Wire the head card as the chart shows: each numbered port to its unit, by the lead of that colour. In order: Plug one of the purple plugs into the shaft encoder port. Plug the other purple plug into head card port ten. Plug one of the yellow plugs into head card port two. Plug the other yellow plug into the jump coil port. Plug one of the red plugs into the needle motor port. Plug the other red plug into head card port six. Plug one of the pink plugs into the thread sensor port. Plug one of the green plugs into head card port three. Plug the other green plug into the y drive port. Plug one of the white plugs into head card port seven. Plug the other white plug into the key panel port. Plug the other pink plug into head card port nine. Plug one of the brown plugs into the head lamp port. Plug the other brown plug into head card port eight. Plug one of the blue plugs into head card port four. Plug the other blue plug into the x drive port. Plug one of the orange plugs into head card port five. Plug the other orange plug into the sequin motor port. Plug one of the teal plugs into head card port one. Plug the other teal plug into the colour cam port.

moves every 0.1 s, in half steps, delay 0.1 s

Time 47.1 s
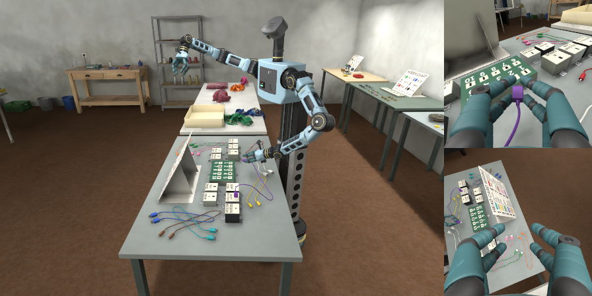C526 R431577703478583448408500539040t519472631i519528631m481528631r481472631e506563762 L535693618424543549559515579004t519510631i519490631m481485632r481515632e623618560

L460426487442548485500m500532482r500468482
L457442486441544481500m500533482
L457454486440544480500m500533481r500467481
L455466487440542475500m500534481
L452476487439540473500m500535480r500466480
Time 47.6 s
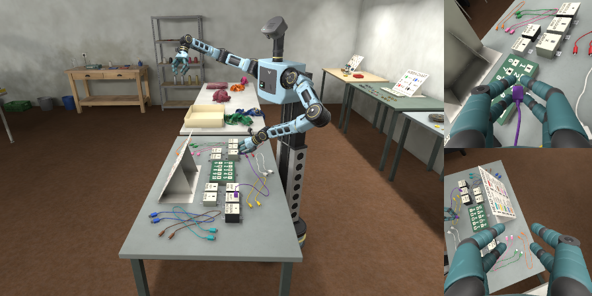C526 R431577703478583449408500539040t519472631i519528631m481528631r481472631e506563762 L527680615447570548583532545005t519510631i519490631m481485632r481515632e611606550

L449488484437536470500
L446494483437532470500m500536479r500465479
L445502481434530469500r500464479e362520538
L442510480433528467500m500537478r500464478
L435522475433524467500m500537477r500463477
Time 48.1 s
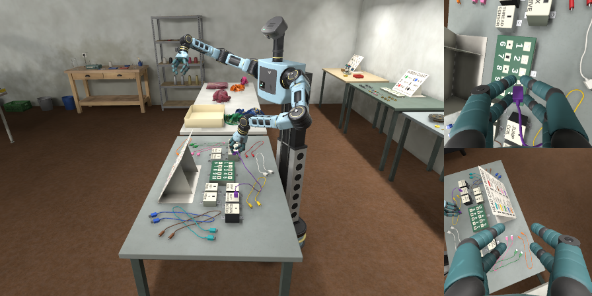C526 R431577703478583449408500539040t519472631i519528631m481528631r481472631e506563763 L517678611473594523596525509005t519510631i519490631m481485632r481515632e590609552

L426536471431518468500m500538477
L415558468432512470500m500538476r500462476
L412576465437504474500r500461475
L421578465454496486500
L437566470474490498500
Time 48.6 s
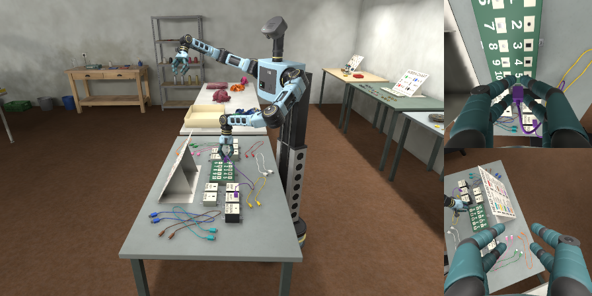C526 R431577703478583449408500539040t519472631i519528631m481528631r481472631e506563763 L502688604497598480599501490005t519510631i519490631m481485632r481515632e561612569

L462544479489490506500
Lm500539475
hold
hold
hold
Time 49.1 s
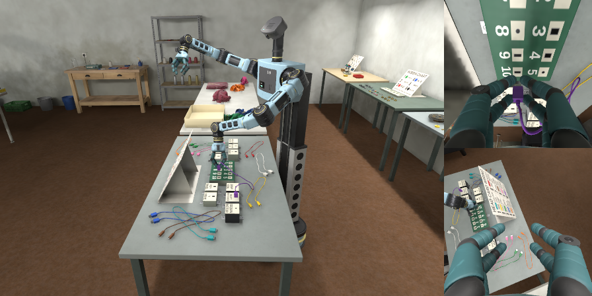C526 R431577703478583448408500539040t519472631i519528631m481528631r481472631e506563763 L493696600499595469600499495005t519510631i519490631m481486632r481515632e555615580

hold
L502518499498500501500
L501536497
L502552499
L502554499498500501500
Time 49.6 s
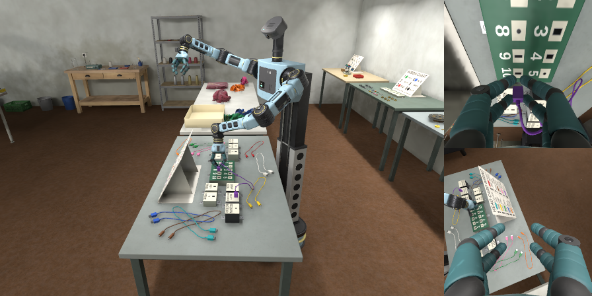C526 R431577704478583448408500539040t519472631i519528631m481528631r481472631e506563763 L493699600499595468600500495005t519510631i519490631m481486632r481515632e554616581

L503542501
L502526499
L502514499
L504510498
L504508500
